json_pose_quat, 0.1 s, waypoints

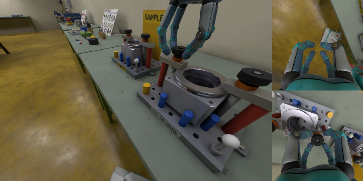R 393 -2 966, 0 0 -100, 90 43 0, 43, tips 0 -28 123, 28 0 123, 0 28 123, -28 0 124. L 313 444 1109, 1 0 -100, 88 -47 0, 24, tips 0 19 123, 19 0 123, 0 -19 123, -19 0 124. Base. Camera 157 26 1031, 71 23 -66, 31 -95 0
{"right": {"position": [0.393, -0.002, 0.966], "rotation": [0.000, 0.535, 0.845, 0.000], "gripper": 0.043, "thumb": [0.000, -0.028, 0.123], "index": [0.028, 0.000, 0.123], "middle": [0.000, 0.028, 0.123], "ring": [-0.028, 0.000, 0.124]}, "left": {"position": [0.313, 0.444, 1.109], "rotation": [0.001, 0.857, 0.516, 0.002], "gripper": 0.024, "thumb": [0.000, 0.019, 0.123], "index": [0.019, 0.000, 0.123], "middle": [0.000, -0.019, 0.123], "ring": [-0.019, 0.000, 0.124]}, "base": [0.000, 0.000, 0.000]}

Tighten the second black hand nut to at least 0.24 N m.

{"right": {"rotation": [0.000, 0.305, 0.952, 0.000], "thumb": [0.000, -0.027, 0.123], "index": [0.029, 0.000, 0.123], "middle": [0.000, 0.029, 0.123], "ring": [-0.029, 0.000, 0.124]}, "left": {"position": [0.313, 0.443, 1.110], "rotation": [0.000, 0.858, 0.514, 0.003], "gripper": 0.025, "ring": [-0.019, 0.000, 0.123]}, "base": [0.000, 0.000, 0.001]}
